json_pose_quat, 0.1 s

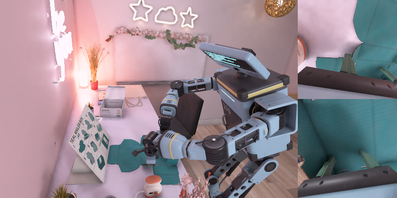R 483 -52 15, 0 0 -100, 100 -3 0, 79. L 596 152 47, -1 -21 -98, -1 -98 21, 0. Base. Camera 706 1016 839, -9 -91 -40, -100 8 5
{"right": {"position": [0.483, -0.052, 0.015], "rotation": [0.000, -0.717, -0.697, -0.002], "gripper": 0.079}, "left": {"position": [0.596, 0.152, 0.047], "rotation": [0.105, 0.994, -0.008, -0.003], "gripper": 0.000}, "base": [0.000, 0.000, 0.000]}

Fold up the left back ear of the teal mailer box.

{"right": {"position": [0.482, -0.053, 0.004], "rotation": [-0.003, -0.717, -0.697, -0.005], "gripper": 0.080}, "left": {"position": [0.596, 0.129, 0.061], "rotation": [0.063, 0.998, -0.008, -0.001]}}
